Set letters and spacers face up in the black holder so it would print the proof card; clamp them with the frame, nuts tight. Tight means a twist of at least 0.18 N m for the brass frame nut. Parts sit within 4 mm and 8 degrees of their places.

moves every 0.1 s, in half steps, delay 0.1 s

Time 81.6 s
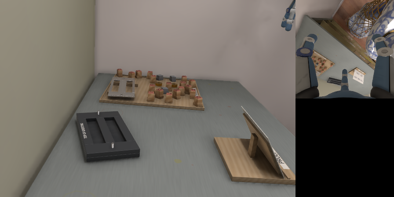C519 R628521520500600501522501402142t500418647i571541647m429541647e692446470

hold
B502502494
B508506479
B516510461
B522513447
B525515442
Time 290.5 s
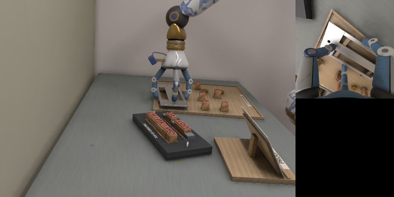C519 R524581493501598482494518598081t500466647i553526647m454525647e590475490

hold
hold
R500496500
R500492500
R500482500
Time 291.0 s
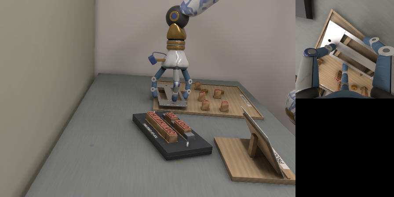C519 R524581493501598482494518598082t500466647i556527646m457526647e590475490

R500472500
R500464500
R501462498
R500466496
R500472489500498500500
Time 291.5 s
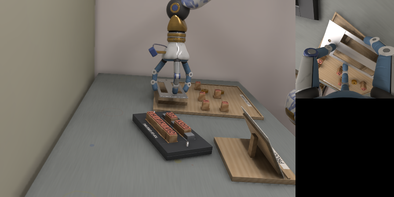C519 R524573493501598481494519598082t500466647i556527646m458527647e593471489

R499482465500494500500
R499490439502492501500
R497496417502490501500
R496498403500488500500
R496500397500486500500
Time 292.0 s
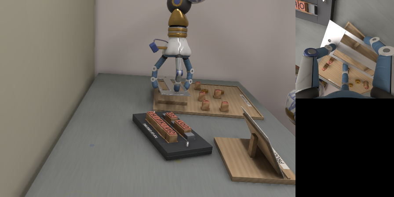C519 R524570479502598482488518598082t500466647i556527646m458527647e594470482

R496500397502486501500
R496498397502488501500
R496498397500488500500
R497500395500486500500
R496500397499486502500
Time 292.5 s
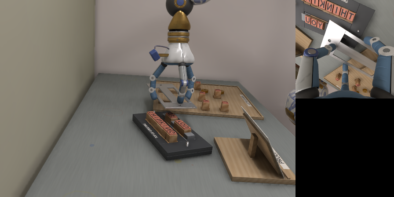C519 R523570451505598483476517596082t500466647i556527646m458527647e593474469

R496498399499488502500
R495498401500488500500
R497500412500490500500
R498504426499490502500
R499504448
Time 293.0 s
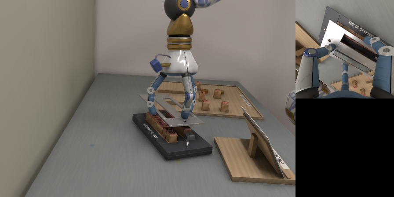C519 R522570426506599484466517592082t500466647i556527646m458527647e591481459

R499506470500496500500
R499504487
hold
R500498500499500502500
hold
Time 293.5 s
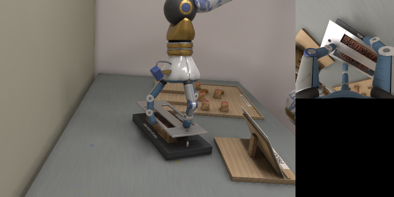C519 R522571420507599484463517591082t500466647i556527646m458527647e590484457

hold
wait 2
R502500501
R505502504503500499500
R507506505
R507508505503500499500
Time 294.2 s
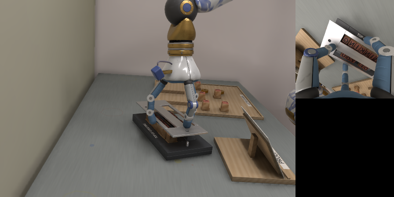C519 R522572420507599485463517591082t500466647i556527646m458527647e590483456

R506508502
hold
R502502501
hold
hold
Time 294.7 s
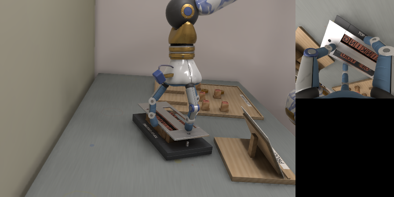C519 R523573421507599485463516592082t500466647i556527646m458527647e591483456

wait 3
R500500500
R500506500
R500510500
R500510500
R499510502
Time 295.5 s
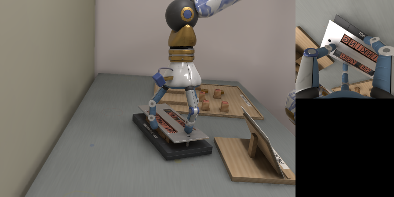C519 R523575420507599485463516592082t500466647i556527646m458527647e590484456

R499510502
R500508500
R500506500
R502504501
R502502501
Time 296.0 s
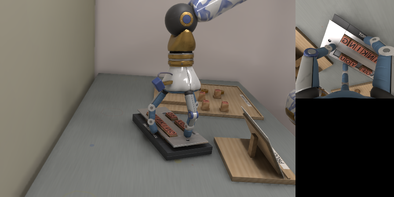C519 R523578421507599485463516592082t500466647i556527646m458527647e590485456

R500500500
R500500500
hold
hold
Ri503502500m485509499
Rt500501500i504503500m481511498
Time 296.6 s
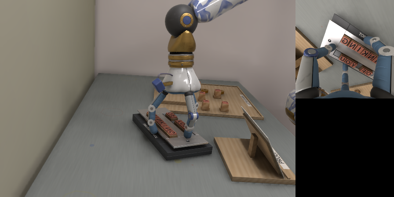C519 R523578421507599485463516592083t500466647i557527646m457527647e590485456

Ri505503500m481511497
Ri505502500m488506498
Ri501500500m500500501
Rt500499500i497498500m505497502
Ri494496500
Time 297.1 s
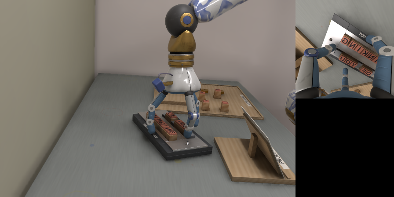C519 R523578421507599485463516592097t500467647i561529646m441537646e590485456

Ri495498500
Ri499499500
Ri501502500m501499500
hold
Ri501503500
R500498500i501504500
R500486500i501504500
R500472500i500502500
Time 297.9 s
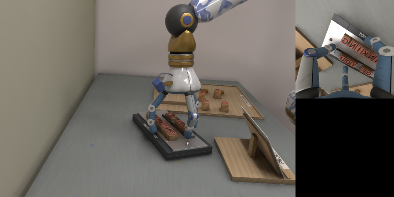C519 R523578421507599485463516592093t500466647i558530647m445534647e590485456

R500464500m499499500
R500466500i499501500
R500478500
hold
hold
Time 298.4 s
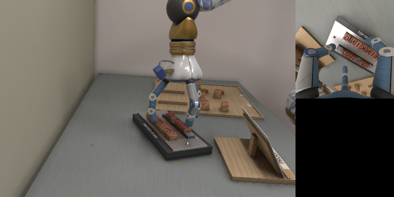C519 R523570421507599485463516592094t500466647i557532647m444533647e591482456

hold
R504500510500494500500t500505500i495498500m503497500
R508500523501488503500i490495500m508495500
R519498555500472506500t500505500i489494500m509494500
R528498587499456508500i489494500m509495500
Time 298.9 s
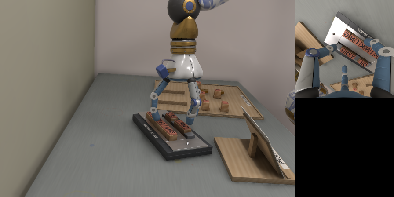C519 R525571426506599486454515587080t500471647i549528647m450529647e593478459

R535498611501444509500i489494500m510494500
R539500622503438510500t500501500i489494500m510494500
R542498625503434510500i490494500m510494500
R541498627501434507500i490494500m510494500
R541498627502434505500i490494500m511494500
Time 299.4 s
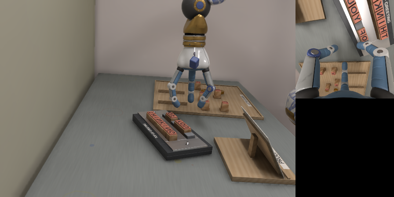C519 R535570458504599490413508549057t500472647i535520647m464521647e600465477

R541500627504434506500i490494500m511494500
R541500627503434508500t500503499i497498499m504498499
R541498627504434506500t500512496i487493495m513492495
R539498628504434506500t500499500i497499500m504498500
R540500626505434504500t500503499i493496498m508495498
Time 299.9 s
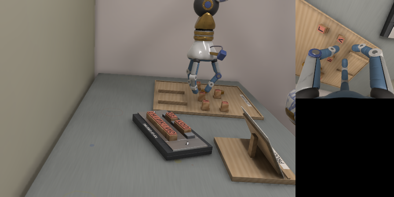C519 R545570492501600495400501491031t500479644i521512644m478513645e608458493

R540500626505434504500t500493502i503502502m498501502
R539500622505436504500
R536504607504442501500
R530508592504450501500
R521512567504464501500
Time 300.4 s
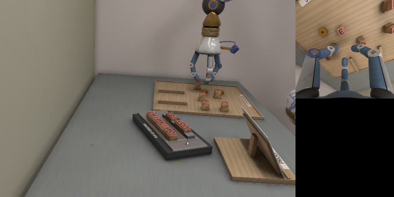C519 R555571522500600498419499441039t500472646i524514646m476514646e615456507

R514512540504478501500
R508510518503490499500
R501504507
R499502502500500500500
hold
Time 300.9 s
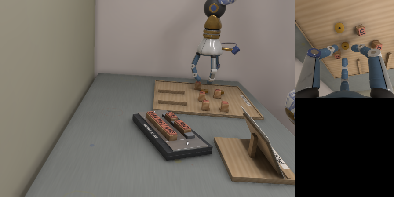C519 R557574528500600500426500433039t500472646i524514646m476514646e615457510

hold
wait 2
R500500500500496500500
R501506498500490500500
R499516497500488500500
R499524497500488500500
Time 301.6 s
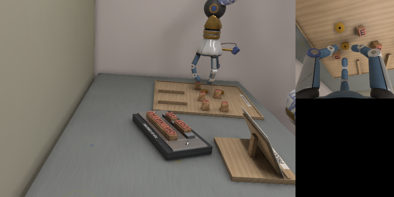C519 R557575527500600500429500429039t500472646i524514646m476514646e614458510

R501528498
R501530498
R500526500
R500520500
R500512500
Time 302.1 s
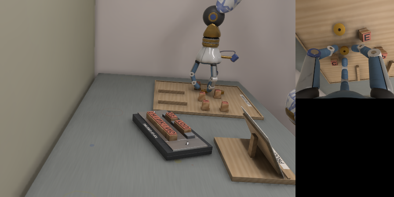C519 R557582527500600500432500427039t500472646i524514646m476514646e611461512

hold
hold
hold
R500500500t500505500i496498500m505497500
Rt500511500i492495500m509495500
Rt500512500i491494500m510494500
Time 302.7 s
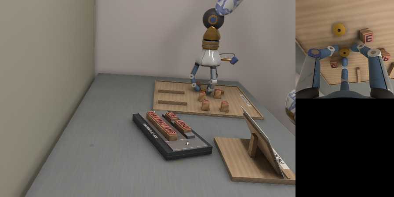C519 R557583527500600500432500427032t500477647i521513646m480512647e610461512

Rt500507500i491494500m505497500
Rt500499500i496498501m500500499
Rt500511495i488493493m515491492
Rt500520489i478487485m526485484
Rt500522488i476486483m527485483
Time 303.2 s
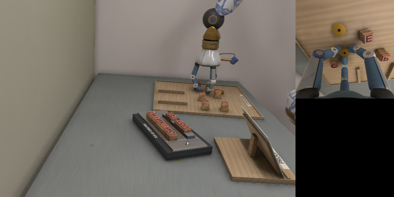C519 R557583527500600500432500427020t500482647i516509646m484509646e610461512

Rt500522488m526485483
Ri476487483
hold
hold
R500494500
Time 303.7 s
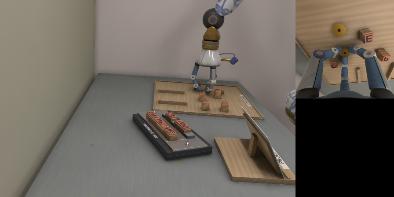C519 R557583527500600500432500427020t500483646i515509645m484509646e610461512

R500488500
R500474500
R500462500
R500452500500498500500
R496454494500496500500
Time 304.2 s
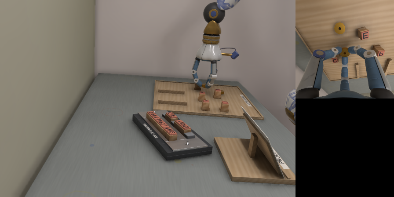C519 R557575527500600500432500426020t500483646i515509645m484509646e614458510

R483464474500486500500
R465476449500476500500
R446488420500462500500
R431496399500450500500
R424500389500446500500
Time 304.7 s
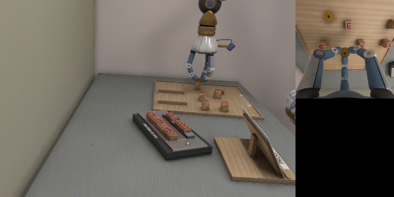C519 R546570511500600500455500411019t500483646i515509645m484509646e611458505

R423500387500444500500e447534481
R424500385499444502500t500524486i474484481m529482479
R424500385497446501500t500522487i475485483m527483481
R424500385497446501500t500525485i472483479m530481477
R425500388499444502500t500528483i469482476m533480474
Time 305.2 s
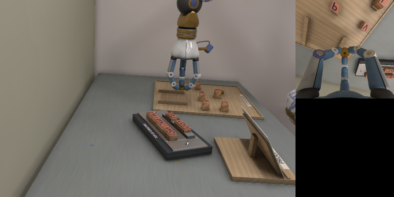C519 R526570480501600500503500400019t500483646i515509645m484509646e595470498

R426500390499446502500t500529482i468481474m534479472
R430500396499450502500
R441502416499458502500
R457500435499468502500
R475500462499482502500
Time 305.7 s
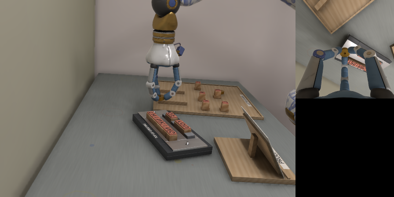C519 R509570456501600500544500410019t500483646i515509645m484509646e582487485

R486500481499492502500t500524486i474484481m529483479
R494498493499496502500t500521489i477486485m526485483
hold
hold
hold
hold
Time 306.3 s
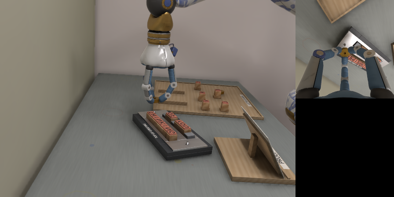C519 R508570453500600500547500412019t500483646i515509645m484509646e581489483

R501502503
R501504503
R501510503
R501516503
R501520503
R502522501
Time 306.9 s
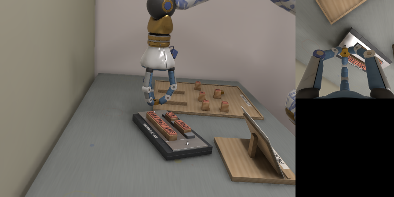C519 R508573454500600500547500412019t500483646i515509645m484509646e581490484

R500520500
R500516500
R500512500
R500508500500502500500
R500504500500508500500
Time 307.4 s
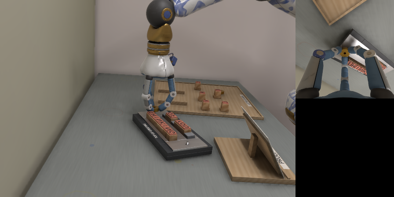C519 R508577454500600500547500412019t500483646i516509646m484509646e580491483

R500504500500518500500t499522488i475484483m527483481
R500504500500550500500t499525485i472483479m530481477
R500504500500582500500t499527483i469481476m532479474
R499504502501602498500t499529482i467481474m533478472
R501504503501610498500t499528482
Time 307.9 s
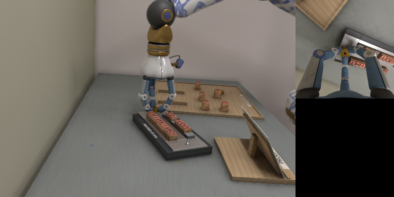C519 R508577454500600500506500400019t500483646i516508645m485509646e581490481

R501504503502610501500t499528482
R500502500502604501500
R500502500501582498500
R499502502500552500500
R499502502500526500500
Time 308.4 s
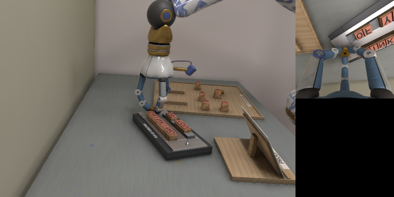C519 R508577454500600500428500430019t500483645i516509645m485509646e582489477

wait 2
Rt500522488i474485482m526482482
Rt500508496i490494495m510493495
Rt500499500i500500501m500500501
Rt500499500i501500500m499500500
Rt500499500i501501500m498501500
Rt500499499
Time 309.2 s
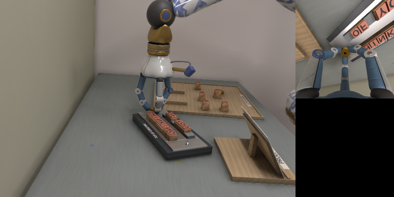C519 R508577454500600500424500435023t500481646i518510647m483511647e582489477

R500502500i500500499
Rt500499500
R500498500500498500500
R500490500500484500500
R500480500500462500500
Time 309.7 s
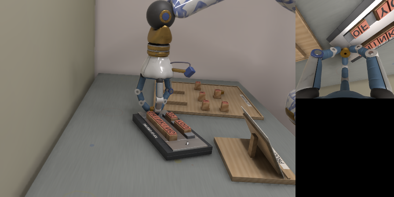C519 R508578454500600500425500434026t500480646i519511646m482511646e582489477

R500480500500428500500
R500484500498400499500i499500500m499500500
R500492500498386499500t500499500i500500501
R500498500497384501500t500498501i500501501m498500500
R502500501499384502500i501501501
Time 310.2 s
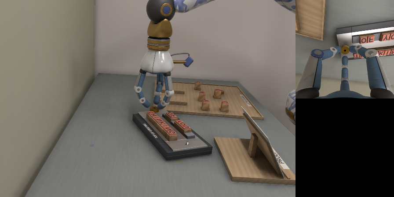C519 R508574454500600500494500400026t500479646i519511646m482511646e581489481

R502500501500382500500
R501500498500382500500t500499500
R500500500498384499500
R500504500498386499500
R500510500499394502500
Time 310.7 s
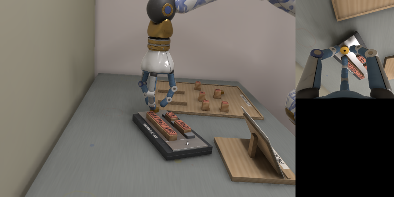C519 R508574454500600500584500446029t500477646i519511647m480511646e580491486

R501512498499426502500
R500510500500462500500
R500506500500486500500
hold
hold
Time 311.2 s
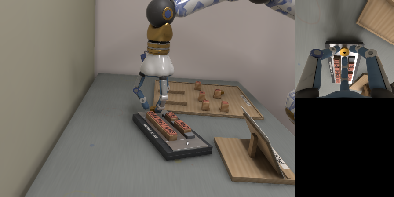C519 R508577454500600500599500490029t500477646i519511647m480511646e579493487

hold
Rt500502500i497498500m502499500
Rt500505500i495497500m504498500
hold
Rt500499500i498499500m504498500
Rt500506497i492495495m508496496
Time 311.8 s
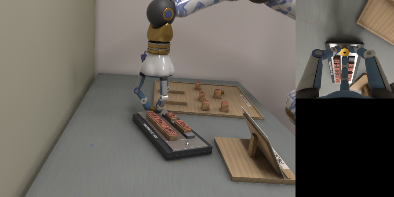C519 R508576454500600500599500489024t500479647i517510647m483510647e579493487

Rt500517491i478487486m521488487
Rt500525486i470483478m529484479
Rt500521489i475485483m524486484
R499504502500502500500t500513493i479488486m520489487
R499504502500516500500t500514493i477488485m520488486
R499504502500538500500t500515492i476488484m521487485
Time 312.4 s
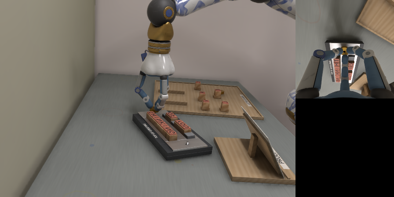C519 R508576454500600500599500488012t500486643i513506645m488508644e580492487

R497504501501572498500i475487483m522487484
R497506501501602498500t500516491i475487482m523486483
R499506502500616500500t500517490i474486481m524485482
R499506502502620501500i473486480m524485481
R499506502503620499500t500518489i472485479m525484480e502498486
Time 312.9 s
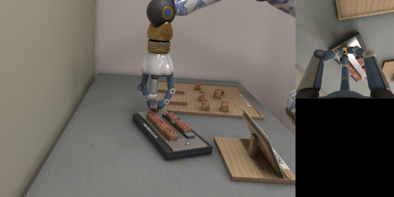C519 R508576454500600499562500421012t500487644i513506645m488508644e581490483

R499506504501620498500
R500506504501620498500t500520488i470485477m527484478
R501506503503620499500
R501506503503620499500
R501506503503620499500
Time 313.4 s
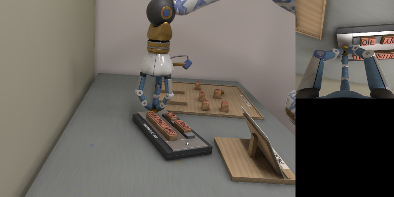C519 R508576453500600500460500409012t500487644i513506645m488508644e582489479

R501506503503620499500
R501506503503620499500
R501506503501620498500
R501506503501620498500
R501506503503620499500
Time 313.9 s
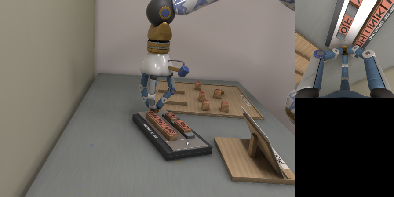C519 R508576454500600499400500492012t500487644i514506645m488508644e583488473

R501506503503620499500
R501506503503620499500
R502506501501620498500
R502506501503620499500t500519488i471485478m526484479
R500506500503620499500
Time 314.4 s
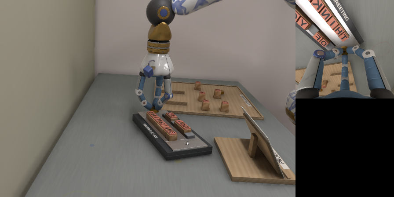C519 R508576454500600500446500584012t500487644i514506645m488508644e584488467

R500506500503620499500
R499506502500620500500
R499506502500620500500
R497506501503620499500
R497506501503614499500
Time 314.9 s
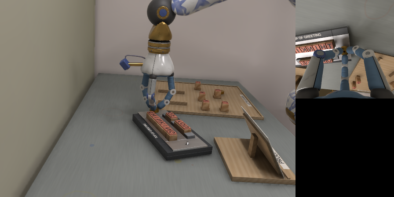C519 R508576454500600499549501587012t500486644i513506645m488508644e585489461

R497506501503604499500
R497506501500574500500
R497506501500544500500
R497506503500520500500
hold
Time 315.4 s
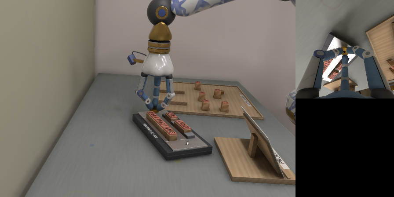C519 R508576454500600500593500537012t500487644i513506645m488508645e586490459

hold
R497498503
R497492503500498500500t500513493i478489486m520488486
R497488503500480500500t500501499i494498496m505496496
R499486502499456502500t500492502i505504501m494503501
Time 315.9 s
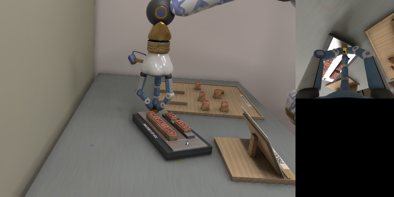C519 R508576454501600500591499541012t500486644i513506645m487508645e586490459

R499486502499424502500t500490503i508506502m493504502
R500496500500398500500
R500500500500384500500i505503502
R500500500500382500500t500499500
R500498500497382501500
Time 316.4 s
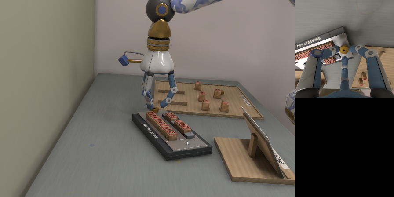C519 R508574454500600501525499597030t500477647i520512647m481511647e585488463

R500500500498382499500
R502500501500382500500
R500500500499382502500
R500500500498382499500
R500500500498382499500
